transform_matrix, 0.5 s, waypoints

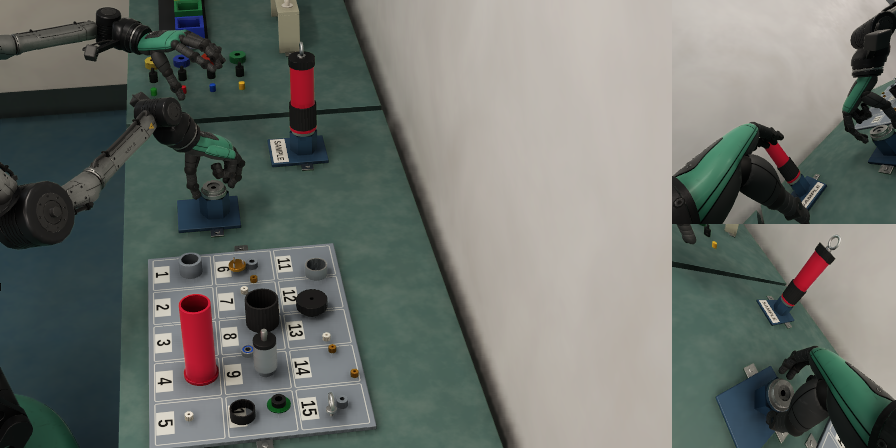R 546 -53 56, 0 0 -100, 99 13 0, 55, tips 15 11 125, 24 82 126, 6 82 126, -10 40 64, -22 40 56. L 620 166 154, 39 -60 -70, -39 59 -71, 96, tips 15 12 123, 21 -106 124, 4 -106 125, -12 -107 122, -28 -104 102. Base. Camera -124 -1665 1184, 41 71 -58, 86 -50 0
right matrix: -0.134 0.991 -0.003 0.546 0.991 0.134 -0.003 -0.053 -0.003 -0.003 -1.000 0.056; gripper: 0.055; thumb: 0.015 0.011 0.125; index: 0.024 0.082 0.126; middle: 0.006 0.082 0.126; ring: -0.010 0.040 0.064; little: -0.022 0.040 0.056
left matrix: -0.836 -0.387 0.388 0.620 -0.548 0.586 -0.596 0.166 0.003 -0.712 -0.703 0.154; gripper: 0.096; thumb: 0.015 0.012 0.123; index: 0.021 -0.106 0.124; middle: 0.004 -0.106 0.125; ring: -0.012 -0.107 0.122; little: -0.028 -0.104 0.102
base: 0.000 0.000 0.000

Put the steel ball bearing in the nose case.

right matrix: -0.134 0.991 -0.003 0.546 0.991 0.134 -0.003 -0.053 -0.003 -0.003 -1.000 0.068; gripper: 0.056; index: 0.024 0.082 0.125; middle: 0.006 0.082 0.125; ring: -0.010 0.040 0.066; little: -0.021 0.039 0.060
left matrix: -0.836 -0.387 0.388 0.620 -0.548 0.586 -0.596 0.165 0.003 -0.712 -0.703 0.154
